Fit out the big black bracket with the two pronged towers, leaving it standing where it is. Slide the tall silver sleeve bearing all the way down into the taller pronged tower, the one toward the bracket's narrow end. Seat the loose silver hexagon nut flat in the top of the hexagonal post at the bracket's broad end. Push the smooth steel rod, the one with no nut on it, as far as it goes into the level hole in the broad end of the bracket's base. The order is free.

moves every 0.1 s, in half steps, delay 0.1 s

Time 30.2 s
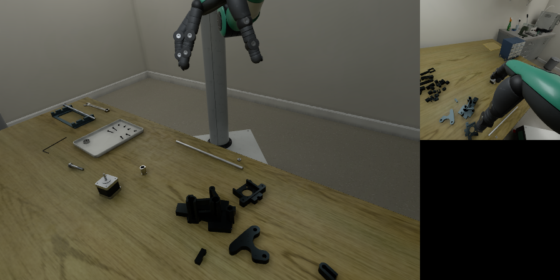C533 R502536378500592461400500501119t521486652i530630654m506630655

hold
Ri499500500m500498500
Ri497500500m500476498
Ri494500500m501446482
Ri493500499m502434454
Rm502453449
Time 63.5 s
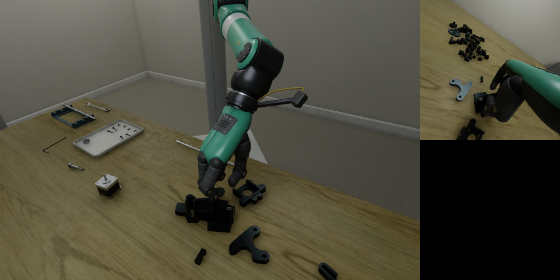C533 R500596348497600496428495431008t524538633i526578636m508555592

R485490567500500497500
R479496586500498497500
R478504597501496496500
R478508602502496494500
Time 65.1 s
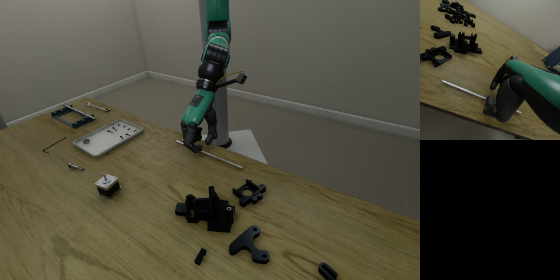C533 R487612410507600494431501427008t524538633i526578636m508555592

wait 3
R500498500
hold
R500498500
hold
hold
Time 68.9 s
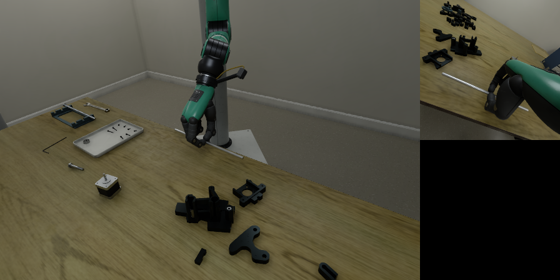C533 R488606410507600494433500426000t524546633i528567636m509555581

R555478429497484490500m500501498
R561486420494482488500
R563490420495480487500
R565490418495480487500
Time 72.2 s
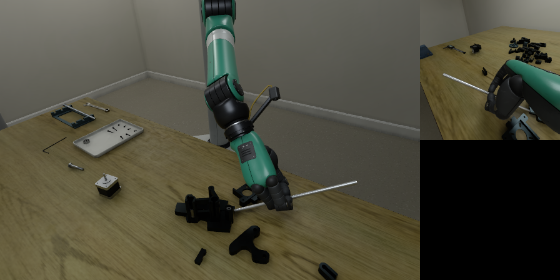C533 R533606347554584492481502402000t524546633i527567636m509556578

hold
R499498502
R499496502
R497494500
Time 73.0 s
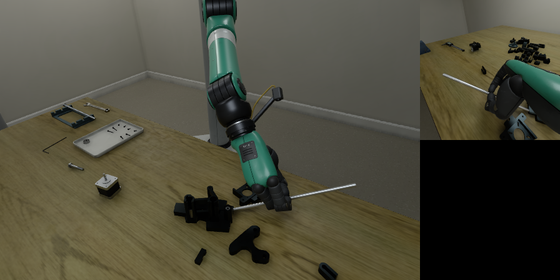C533 R533608347548588493481502402000t524546633i527567636m509556578

R510534497505500538500
R507534497505500538500
R506532499505500535500
R502520501502500521500
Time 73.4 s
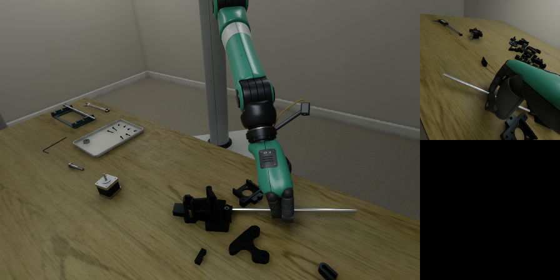C533 R534616347522597497481501402000t524546633i527567636m509556578

R497506500
R492502501500500503500
R490500500
hold
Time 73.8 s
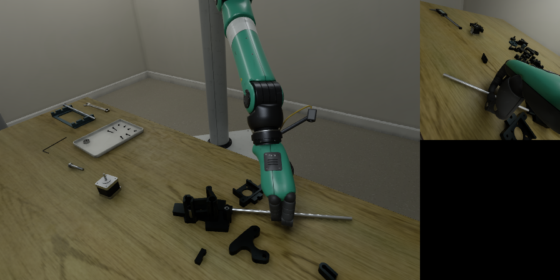C533 R533618347516599497481501402000t524546633i527567636m509556578

hold
hold
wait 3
R500500500
hold
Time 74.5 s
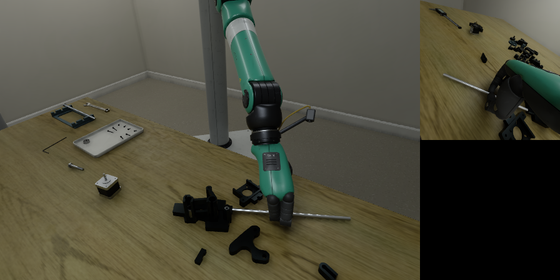C533 R533618347516599497481501402000t524546633i527567636m509556578

hold
R492500504
R484500506500498500500
R484500506500496500500
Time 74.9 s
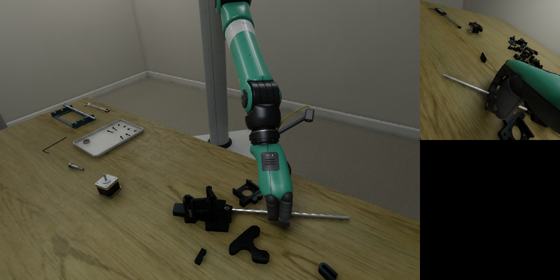C533 R531618348516599498481501402000t524546633i527567636m509556578

R487500505
R490500503
hold
hold
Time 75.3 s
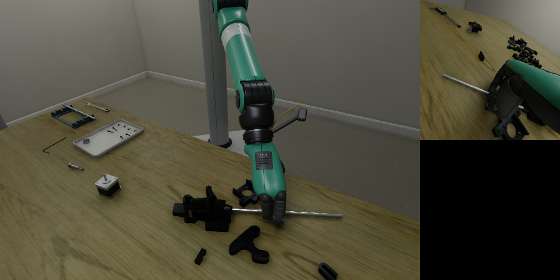C533 R529618349516599498483501402000t524546633i527567636m509556578

hold
R492500501
R483500503
R478500504
R481500503
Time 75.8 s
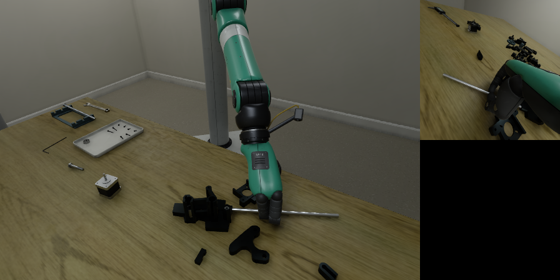C533 R527618349516599498483501402000t524546633i527567636m509556578

R482500502
R483500503
R489500502
hold
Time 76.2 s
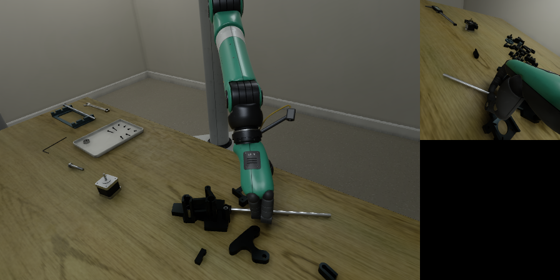C533 R523618350516599498482501402000t524546633i527567636m509556578

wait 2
Rt501504498i501495497
Rt500499500i500499500
Ri500501500
Rt500498500i500502500
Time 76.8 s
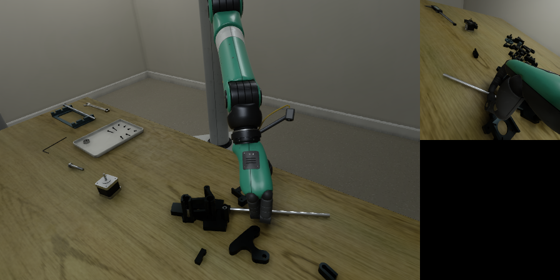C533 R523618350516599498482501402000t524546633i527567636m509556578

Rt500498500i500503500
Rt500497500i499503500
Rt500492500i499510500m500499505
Rt500491500i499511499m500498509
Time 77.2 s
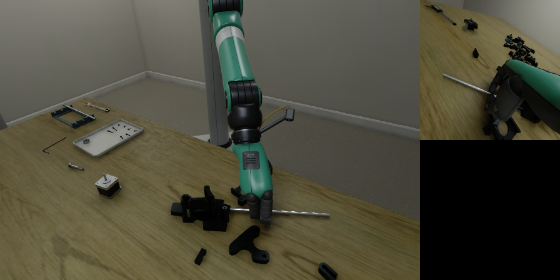C533 R523618350516599498482501402000t524543633i527570636m509556578

Ri499508499m500499510
Rt500497500m500500508
Rm500500505
Rt500501500m500500503
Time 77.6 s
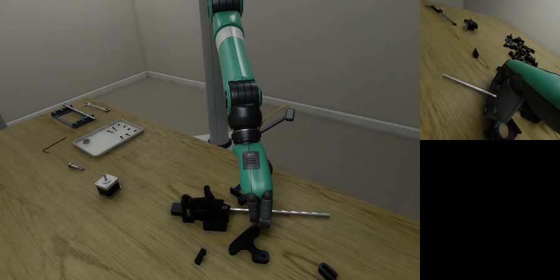C533 R523618350516599498482501402011t524535633i526580635m509554590

Rm500500502
hold
R500494500t500501500
R500484500
R500472500
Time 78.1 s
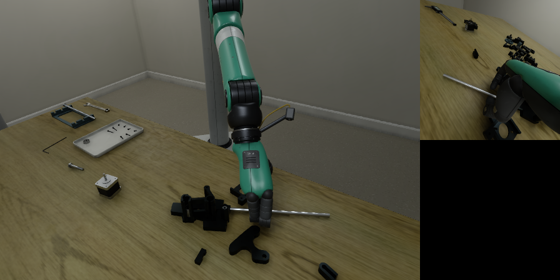C533 R523617349516599498482501402010t524536633i526580635m509554592

R500462500
R500458500
R500464500
R500476500
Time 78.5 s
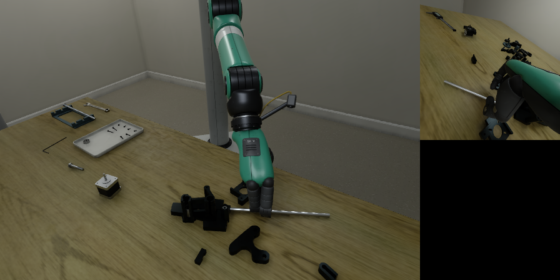C533 R523609350516599498482500402010t524536633i526580635m509554592

hold
hold
hold
hold
R499486504t500494500i499506500
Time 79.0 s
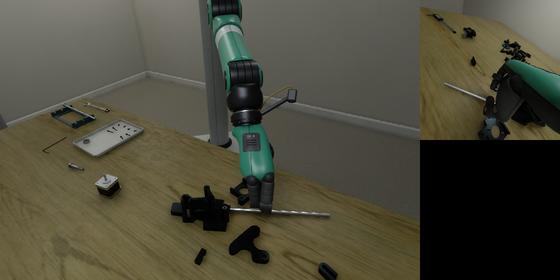C533 R523607349516599498482501402010t524536633i526580635m509554592

R499470509t500488502i499511500
R499454512t497484507i497516507
R500442514t496485514i496517516
R499432519t498485516i497516517
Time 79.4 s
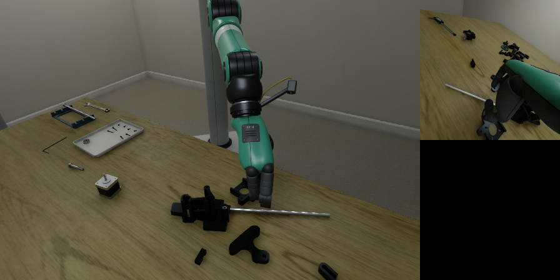C533 R522601351516599498482500402027t524525636i524591637m509554592

R498426520t501485512i499516511
R499432519t502483506i500515504
R500444514t500481502i500513501
R499460509t501481499i500515498
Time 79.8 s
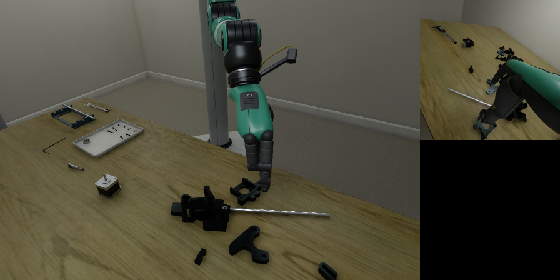C533 R522586355515599497482500402059t522505653i521614655m509554593

R498472506t499488498
R499486504
hold
hold
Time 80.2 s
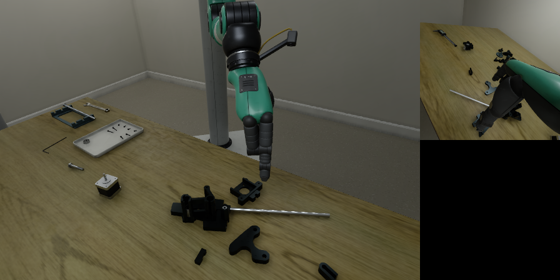C533 R522579357516599498482500402083t522487652i521627654m509554593

hold
hold
hold
hold
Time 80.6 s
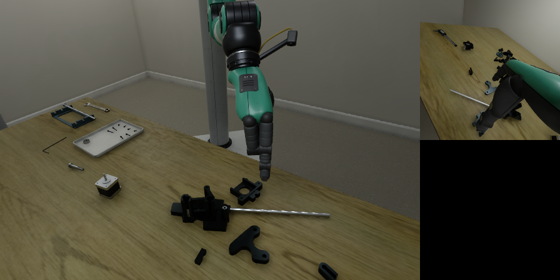C533 R522580357516599498482501402084t522487652i521627653m509554593

hold
hold
hold
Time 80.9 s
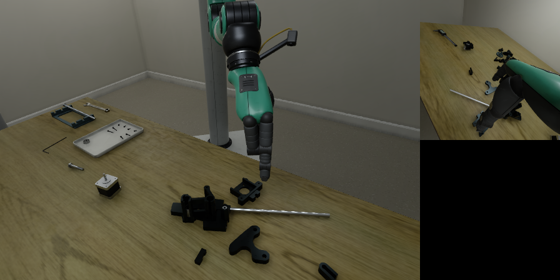C533 R522580357516599498482501402084t522487652i521627653m509554593

hold
hold
hold
R500498500
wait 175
done
